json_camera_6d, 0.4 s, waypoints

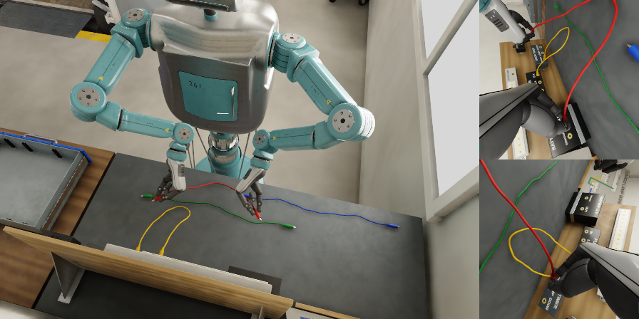R -259 121 1057, -72 63 29, 55 78 -31, 0, tips 16 36 125, 16 57 127, 6 45 63. L 50 162 1035, 33 94 12, 92 -35 17, 0, tips 17 -36 125, 16 -58 127, 6 -44 64. Base. Camera 1947, 0 -53 -85
{"right": {"position": [-0.259, 0.121, 1.057], "rotation": [0.419, 0.063, 0.906, 0.551, 0.776, -0.308], "gripper": 0.000, "thumb": [0.016, 0.036, 0.125], "index": [0.016, 0.057, 0.127], "middle": [0.006, 0.045, 0.063]}, "left": {"position": [0.050, 0.162, 1.035], "rotation": [-0.203, -0.057, 0.978, 0.921, -0.349, 0.171], "gripper": 0.000, "thumb": [0.017, -0.036, 0.125], "index": [0.016, -0.058, 0.127], "middle": [0.006, -0.044, 0.064]}, "base": [0.000, 0.000, 0.000]}

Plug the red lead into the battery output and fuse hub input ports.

{"right": {"position": [-0.204, 0.163, 1.031], "rotation": [0.269, -0.054, 0.962, 0.758, 0.627, -0.177], "gripper": 0.000, "thumb": [0.016, 0.053, 0.119], "index": [0.019, 0.038, 0.120], "middle": [0.006, 0.045, 0.063]}, "left": {"position": [0.046, 0.186, 1.027], "rotation": [-0.036, -0.091, 0.995, 0.992, -0.124, 0.025], "gripper": 0.000, "thumb": [0.017, -0.047, 0.121], "index": [0.017, -0.047, 0.123], "middle": [0.006, -0.044, 0.064]}, "base": [0.000, 0.000, 0.000]}
